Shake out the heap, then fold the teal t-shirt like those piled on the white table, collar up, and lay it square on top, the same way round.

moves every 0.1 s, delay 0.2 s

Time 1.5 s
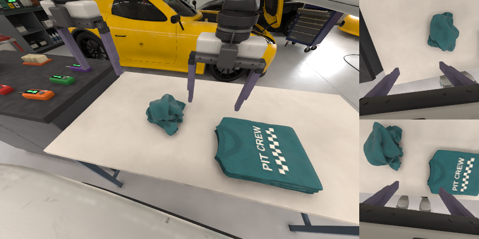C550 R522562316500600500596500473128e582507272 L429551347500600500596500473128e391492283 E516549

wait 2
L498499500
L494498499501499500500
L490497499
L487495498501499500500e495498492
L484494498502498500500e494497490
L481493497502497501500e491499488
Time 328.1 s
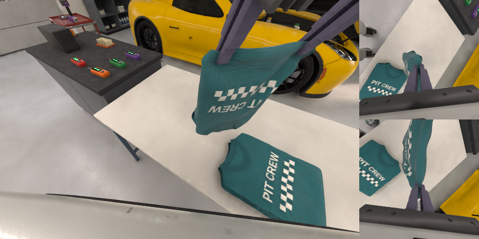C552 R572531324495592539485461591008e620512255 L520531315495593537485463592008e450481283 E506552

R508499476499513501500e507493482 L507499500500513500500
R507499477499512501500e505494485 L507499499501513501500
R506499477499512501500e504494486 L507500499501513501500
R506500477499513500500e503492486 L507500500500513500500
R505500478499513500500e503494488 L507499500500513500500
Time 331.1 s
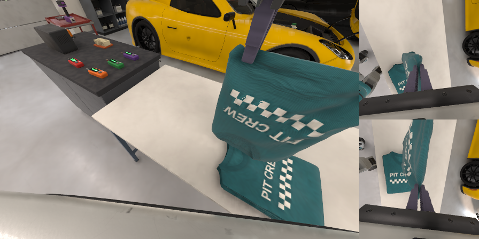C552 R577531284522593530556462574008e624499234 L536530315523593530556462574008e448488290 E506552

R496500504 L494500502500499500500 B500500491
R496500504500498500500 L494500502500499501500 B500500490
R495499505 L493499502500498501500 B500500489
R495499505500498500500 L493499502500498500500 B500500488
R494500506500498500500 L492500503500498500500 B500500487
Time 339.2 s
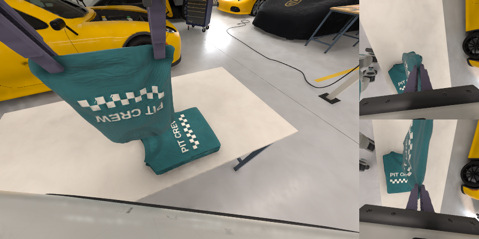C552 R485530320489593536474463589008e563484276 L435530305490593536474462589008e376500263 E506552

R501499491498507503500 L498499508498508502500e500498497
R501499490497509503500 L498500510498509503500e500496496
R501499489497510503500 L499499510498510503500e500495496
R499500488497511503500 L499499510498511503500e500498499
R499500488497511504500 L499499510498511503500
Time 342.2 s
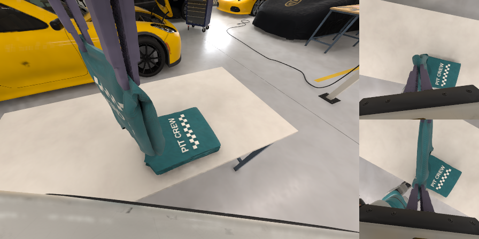C552 R474531290483598507576508564008e557478270 L439531329488599512577502564008e394488273 E506552

R491501493494509503500 L506501505496510504500e515493505
R490502494495509503500 L507501504496510503500
R489502494495510503500 L507502505496510503500
R490501495495509502500 L506502505497509503500
R491501495496508502500 L506501504497508503500e513495504
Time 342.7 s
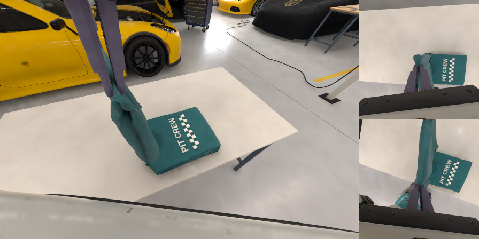C552 R468532287479598500586518548008e554478270 L442532332484598507587511548008e402485277 E506552

R493501496497506502500 L505500502498506502500e512492500
R495500498498504501500 L504500501499504502500e508494499
R497499499499502501500 Le504497500
R499500500 L500500501500501500500
hold
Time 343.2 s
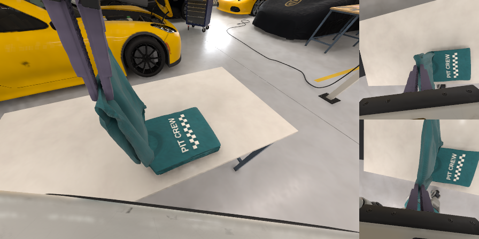C552 R464533285476597497590523536008e553478270 L445533334480598505591517537008e407483278 E506552

hold
hold
hold
hold
hold
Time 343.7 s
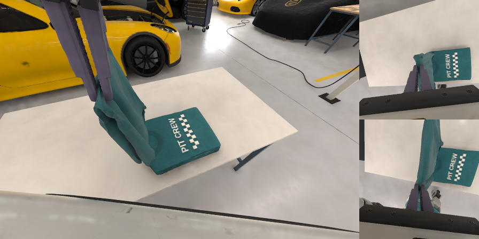C552 R464533285476597497590524536008e553478271 L445533334480598505592517537008e407483278 E506552

hold
hold
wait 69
R498501499 L498502499
R495504498 L495504498
R492507496499500501500 L491507497
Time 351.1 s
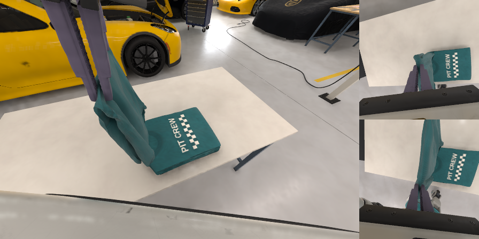C552 R464533285476597497590524536008e553478271 L445533333480598505592517537008e406483278 E506552

R490509496 L490509496499501501500
R490511496500501502500 L490511496
R492512497500501502500 L492512496
R494512498499500502500 L493512497500500501500
R495512498499500502500 L495512498
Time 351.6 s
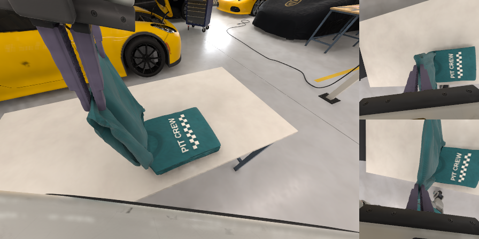C552 R459538283474596497590526535008e551480272 L440538332479598504592518536008e401485277 E506552

R497512499e501502501 L498512499
R500512500e502501501 L500512500
R503512501e504502503 L503512502
R506512502e507503503 L506512503
R509511504e508503503 L510512504
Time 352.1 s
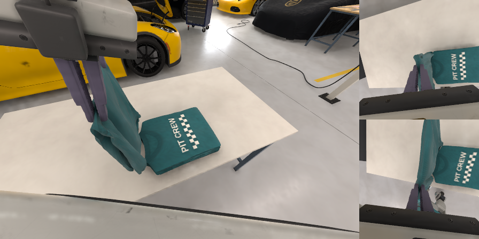C552 R458545283472596496589527535008e551482274 L439545331479598504591518536008e399488277 E506552

R511511504e509503503 L511511504
R511510504499500499500 L511510504500500501500
R511510504 L511510504
R511509504 L511509504501501501500
R512508505 L511508504
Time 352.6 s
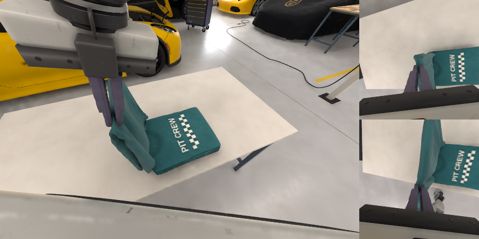C552 R464551285473596495590527535008e556483276 L444551334477597504591520536008e403489281 E506552

R512508504 L512508504
R511508504499500500500 L512508505500500501500e513499506
R511508505 L511508505e513498505
R512508505 L511508504
R512508504 L512508504
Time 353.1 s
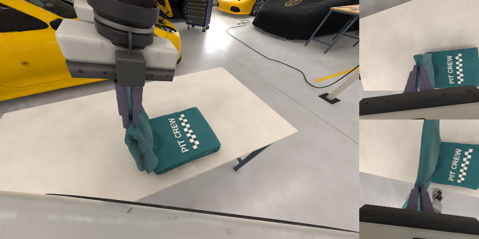C552 R470556287473596494590527535008e562486277 L451556336476597505591521536008e409489285 E506552

R511508504 L512508505501500501500
R511507504 L511507505
R510506503 L509506503
R507504503 L507504502
R504503502 L504503502
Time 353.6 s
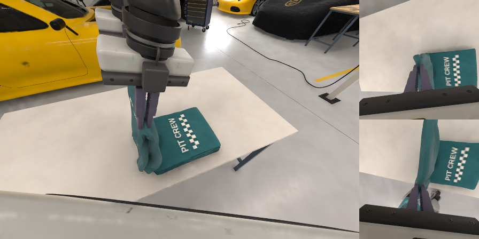C552 R476560289473596494590528535008e567488278 L456560338475597506591521536008e414490288 E506552

R502501501 L502502501
R501500500
hold
L500499500
hold
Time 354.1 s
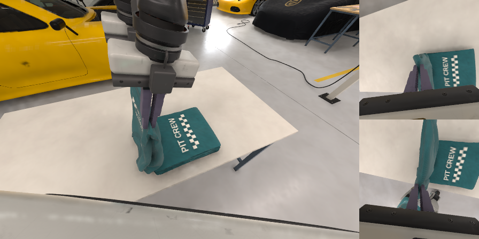C552 R477561290473596494590527535008e569489278 L458561339475597506591521536008e416490289 E506552

hold
L500500500
R500500500
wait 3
R502500501e501497498 L502500501
R505500502 L505500502500500501500
R508500503 L508500503
R510500504 L510500504
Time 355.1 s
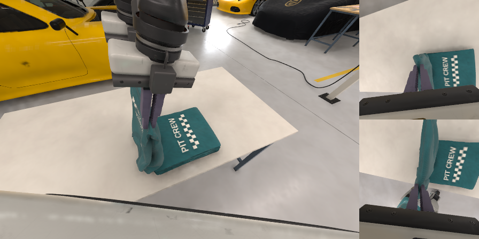C552 R478561290473596494590527535008e569488278 L458561339475597506591521536008e417491289 E506552

R511500505 L512500505500501501500
R513501505499500501500 L513500505
R513502504 L513501505
R513502504 L513502505500500501500
R512502505 L512502504
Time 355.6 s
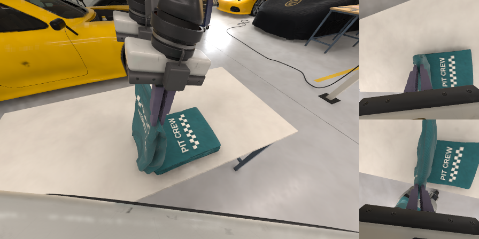C552 R484561293472596493589529535008e575490278 L464561342474596506590523536008e424492292 E506552

R511502505 L511501504501500501500
R511504504499500501500 L511503505
R511505504 L511505505501501501500
R511507504 L511507505
R510508504500500501500e510503498 L510508504
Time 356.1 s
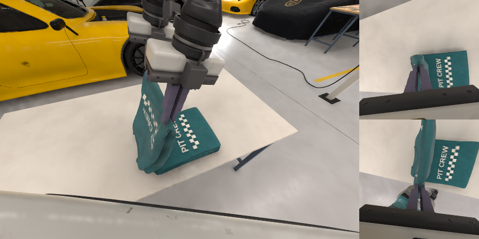C552 R490563295471595492589530535008e581493278 L471563344472596506590524536008e431493294 E506552

R509509504 L509510504501500501500
R510510504499500501500 L509511504
R509511503 L509510504
R508510503 L508510503500500501500
R505507502 L505508501
